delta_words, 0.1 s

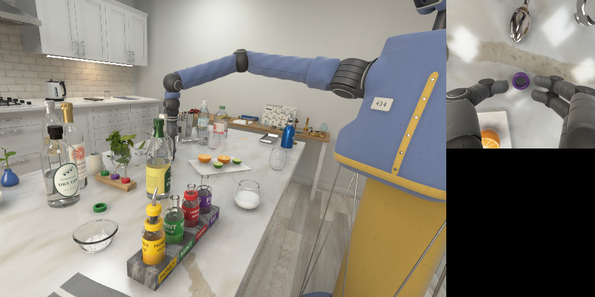R -235 395 1088, -1 100 4, -35 -4 94, 41, tips 0 -33 159, 15 31 160, -15 31 160. Base. Camera 423, 3 29 96, 100 -9 0

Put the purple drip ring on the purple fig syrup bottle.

R right 1 down 17 tipaway 0 open 1t500500500i500500500m500500500 B500500500
